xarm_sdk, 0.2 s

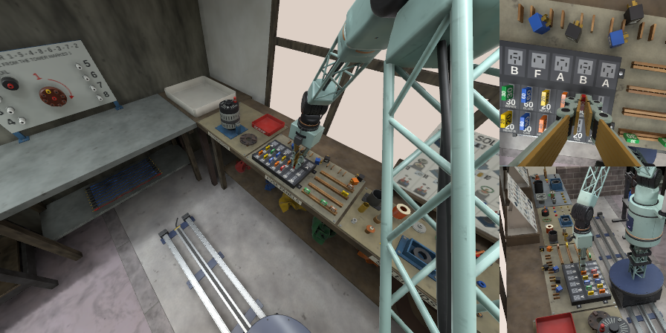R 642 536 46, 0 0 -100, -1 -100 0, 7. Base. Camera 34 266 711, 47 48 -74, 71 -70 0
arm.set_servo_cartesian([642.1, 536.1, 45.8, -179.9, 0.2, -0.5])
arm.set_gripper_position(34)
base.move(0.0, 0.0, 0.0)

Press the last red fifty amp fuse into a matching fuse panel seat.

arm.set_servo_cartesian([641.7, 535.8, 45.3, -179.9, 0.2, -0.5])
arm.set_gripper_position(108)
base.move(0.0, -0.2, 0.0)
